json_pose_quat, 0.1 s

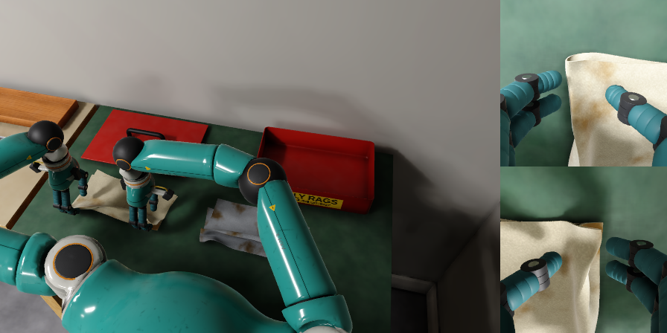R 349 259 35, 0 1 -100, -100 -10 0, 38, tips 0 -28 145, 12 27 146, -12 27 147. L 329 459 36, 0 1 -100, 100 10 0, 38, tips 0 28 146, 12 -26 147, -12 -27 146. Base. Camera -141 -179 924, 62 21 -75, 33 -94 1
{"right": {"position": [0.349, 0.259, 0.035], "rotation": [0.003, -0.741, 0.672, 0.000], "gripper": 0.038, "thumb": [0.000, -0.028, 0.145], "index": [0.012, 0.027, 0.146], "middle": [-0.012, 0.027, 0.147]}, "left": {"position": [0.329, 0.459, 0.036], "rotation": [0.003, -0.672, -0.741, -0.002], "gripper": 0.038, "thumb": [0.000, 0.028, 0.146], "index": [0.012, -0.026, 0.147], "middle": [-0.012, -0.027, 0.146]}, "base": [0.000, 0.000, 0.000]}

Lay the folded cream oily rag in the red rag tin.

{"right": {"position": [0.350, 0.259, 0.019], "rotation": [0.005, -0.737, 0.676, -0.001], "index": [0.012, 0.027, 0.147]}, "left": {"position": [0.330, 0.460, 0.021], "rotation": [0.002, -0.674, -0.739, -0.003], "thumb": [0.000, 0.028, 0.145], "index": [0.012, -0.027, 0.146]}}
